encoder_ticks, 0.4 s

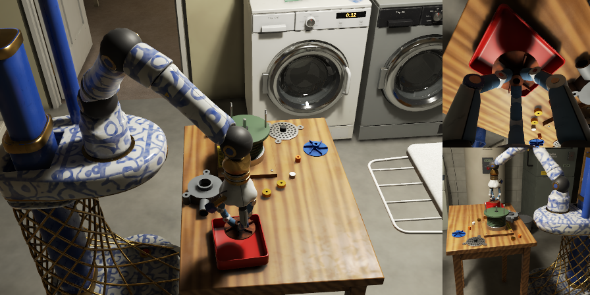R joints 59 39 25 93 -20 52 -129, 439 -332 886, 1 0 -100, -22 98 0, 14, tips 0 -15 146, 13 7 147, -14 8 146. Torso joints 508. Base. Camera 410 -1197 1784, -1 80 -61, 100 -3 -4
2720,2495,2334,3105,1823,2639,575,14,0,-15,146,13,7,147,-14,8,146,508,0,0,2048

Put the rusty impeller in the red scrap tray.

2714,2531,2318,3117,1806,2592,583,0,0,5,135,-14,-6,128,11,-8,127,508,0,0,2048
